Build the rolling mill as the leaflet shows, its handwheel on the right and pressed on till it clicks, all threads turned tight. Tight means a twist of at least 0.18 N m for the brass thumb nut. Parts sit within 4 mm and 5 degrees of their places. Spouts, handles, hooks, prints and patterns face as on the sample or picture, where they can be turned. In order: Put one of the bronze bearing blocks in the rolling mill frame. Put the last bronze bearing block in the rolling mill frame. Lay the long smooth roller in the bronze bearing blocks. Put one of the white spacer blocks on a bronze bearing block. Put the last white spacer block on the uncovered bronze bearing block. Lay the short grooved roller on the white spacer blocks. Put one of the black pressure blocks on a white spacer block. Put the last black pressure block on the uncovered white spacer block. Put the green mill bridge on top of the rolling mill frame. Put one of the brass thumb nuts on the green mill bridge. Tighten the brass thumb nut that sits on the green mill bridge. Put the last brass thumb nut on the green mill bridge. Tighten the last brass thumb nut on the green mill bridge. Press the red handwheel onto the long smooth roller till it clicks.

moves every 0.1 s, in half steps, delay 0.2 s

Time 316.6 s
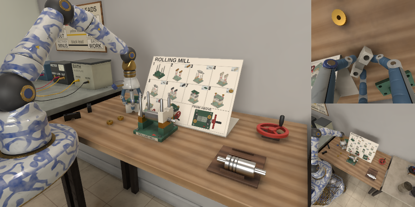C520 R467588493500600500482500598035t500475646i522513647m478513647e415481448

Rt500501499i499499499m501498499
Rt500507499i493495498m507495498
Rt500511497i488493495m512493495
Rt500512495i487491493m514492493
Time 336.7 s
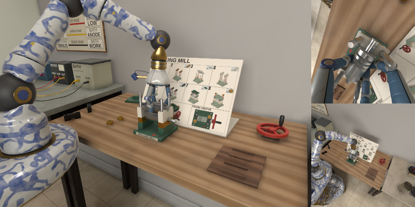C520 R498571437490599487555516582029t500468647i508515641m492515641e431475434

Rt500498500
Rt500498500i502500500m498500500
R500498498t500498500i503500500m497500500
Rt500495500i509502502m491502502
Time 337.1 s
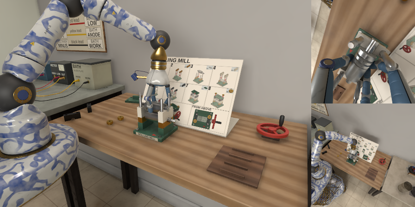C520 R498571436490599487555516582033t500466647i509517641m491517641e431475434

Rt500496500i516505504m484505504
Rt500499500i519505505m481505505
Rt500503500i518504504m476500505
R500500500i523499504m474500504
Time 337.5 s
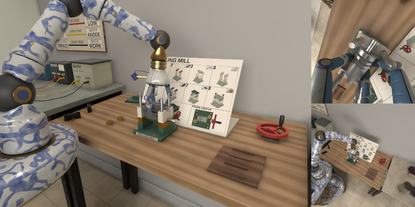C520 R498571436490599487555516582043t500461647i516520643m485520642e431475434

R500500500i526499504m471500504
R500500500i528499504m469501504
R498502500i530500503m468502503
R498504500i527502502m470503502
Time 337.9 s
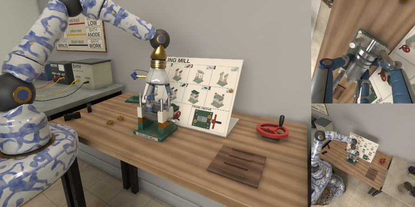C520 R498570436491599488555515582044t500464647i519519645m481519644e431475434

R498504500t500500499i527501501m470502501
R498502500i527500501m470501501
R498498502t500501499i527500501m470501501
R498494502i527500501
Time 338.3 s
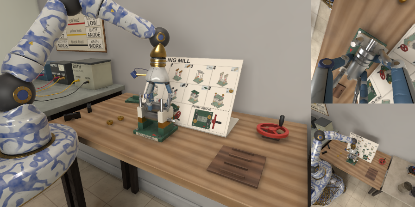C520 R498568437491599488555515582052t500464647i527519646m473518646e430474433

R500488504t500501500i527500501m473501501
R504480504i514499501m486501501
R506466508t500505499i497496499m504497499
R506462510t500510498i484493496m517494496
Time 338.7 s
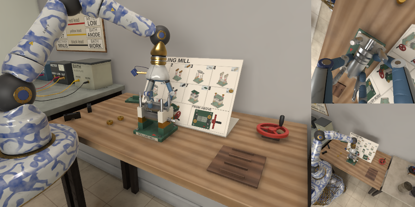C520 R498566438490599487555516582057t500464646i531518646m467518647e430474433

R504474506t500516494i472487490m529487490
Rt500496501i501503501m501502501
hold
hold
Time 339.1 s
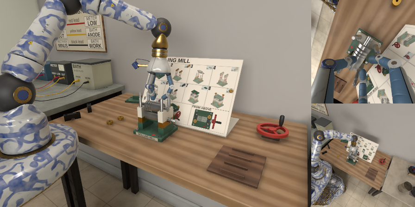C520 R499560439490599487555516582026t500477643i517509641m482510642e430474432

Rt500496501
hold
R500500502
hold
hold
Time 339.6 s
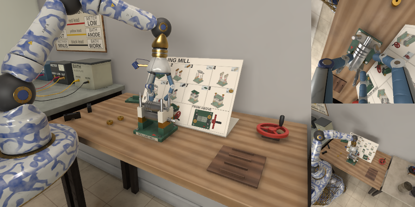C520 R499560439490599487555516582054t500465646i530518647m470517647e430474432

R500500500
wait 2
R500484500500502500500t500496500i503502500m496502500
R496470506500504498500
R479468534500510496500e472490507
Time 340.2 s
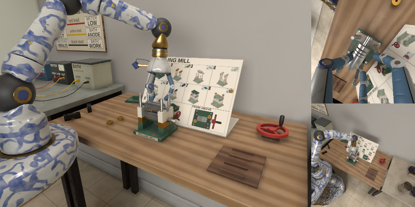C520 R499560439490599487555516582054t500465646i531518647m470517647e430474432

R459478563502516496500e460492515
R444498579502518496500
R436516579502516496500
R425524576502516496500
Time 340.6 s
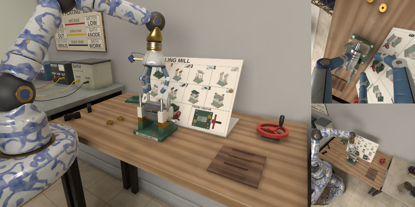C520 R493555449492599489563514577062t500461646i533519647m466519647e424472433

R417526572504516496500
R411526566504516496500
R411528560502516498500e446494507
R409528556502518498500e446496507
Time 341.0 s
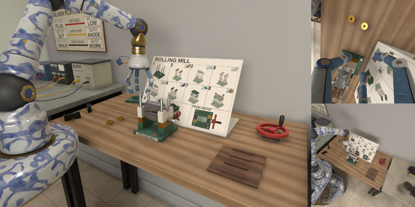C520 R477560464494599491572510569062t500461646i533519647m466519647e414470436

R409526554504518498500e448496503
R407526552504516498500
R407526552504514498500
R405528552504516498500
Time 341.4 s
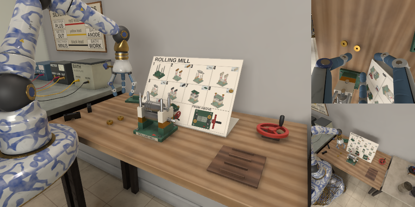C520 R458566476496600494580507559062t500461646i533519647m466519647e402469437

R405526552504516498500
R405526552502516498500
R405526552504516496500e446514513
R405526552504516498500e444518513
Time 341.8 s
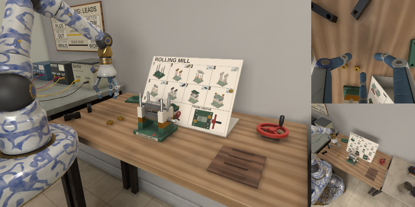C520 R437572487497600496587504550062t500461646i533519647m466519647e392469437

R409526550504516498500
R419526546504514498500
R433526535504512498500
R456526523502508500500
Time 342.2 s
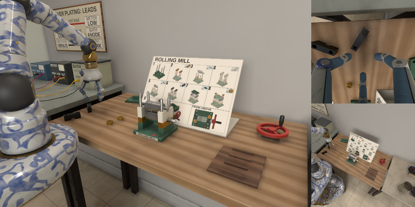C520 R417578498499600498592501539062t500461646i533519647m466519647e381473440

R480522510502506500500
hold
R500504500
hold
